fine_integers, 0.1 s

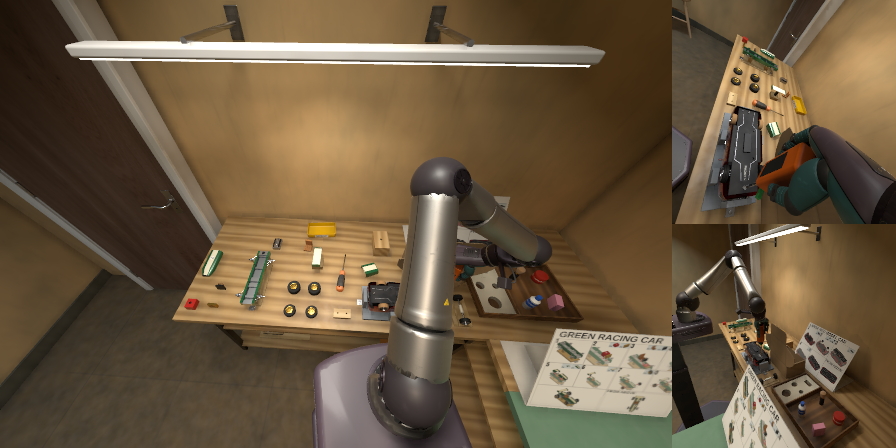R 342 -285 273, 2 0 -100, 65 76 1, 36, tips 17 21 124, 21 72 125, 4 71 125, -13 69 121, -28 67 109. Base. Camera 21 140 926, 67 -10 -73, -15 -99 0
34249,-28550,27300,10839,29222,75,3581,1718,2072,12390,2136,7183,12526,394,7124,12523,-1256,6926,12134,-2807,6743,10920,0,0,0

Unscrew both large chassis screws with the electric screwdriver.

34710,-26276,29229,10588,29327,87,2057,1836,5437,11224,2069,5302,12024,359,6039,12172,-1183,6517,12039,-2798,6730,10918,-19,3,-1
